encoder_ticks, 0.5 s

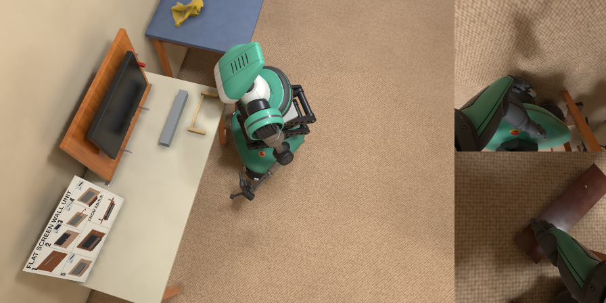R joints 21 2 36 38 31 -25 47, 302 -339 94, 36 55 -75, -13 -77 -63, 31, tips 55 104 74, 26 143 97, 4 156 98, -17 145 97, -39 121 88. L joints 2 14 19 80 54 -84 56, 272 263 280, -6 -96 -27, 10 -27 96, 96, tips 15 12 123, 21 -106 124, 4 -106 125, -13 -106 122, -28 -104 102. Torso joints 17. Base. Camera 497 816 2302, -9 -35 -93, -96 28 -2
2287,2070,2456,2478,2396,1768,2580,31,55,104,74,26,143,97,4,156,98,-17,145,97,-39,121,88,2067,2204,2269,2960,2666,1087,2683,96,15,12,123,21,-106,124,4,-106,125,-13,-106,122,-28,-104,102,17,0,0,2048

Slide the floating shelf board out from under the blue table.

2262,2037,2412,2533,2382,1740,2589,26,55,104,74,27,143,97,4,146,110,-17,145,97,-39,123,85,2066,2203,2269,2960,2666,1087,2683,96,16,13,123,21,-105,124,4,-106,125,-13,-106,122,-28,-105,102,17,0,0,2048
